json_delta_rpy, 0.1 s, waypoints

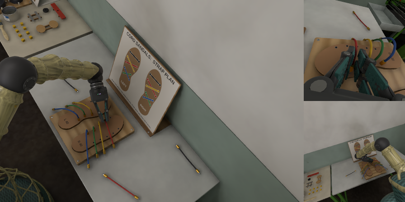R 708 -86 77, -21 -80 -56, -97 26 0, 11. Base. Camera 457 -715 1206, 37 43 -82, 83 -55 8

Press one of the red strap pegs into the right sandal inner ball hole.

{"arm": {"position": {"x": 2.1, "y": 8.2, "z": -1.8}, "rotation": {"roll": 1.8, "pitch": -0.4, "yaw": 0.1}, "grip": 0.00}, "base": {"forward": -0.3, "left": 0.0, "turn_left": 0.0}}
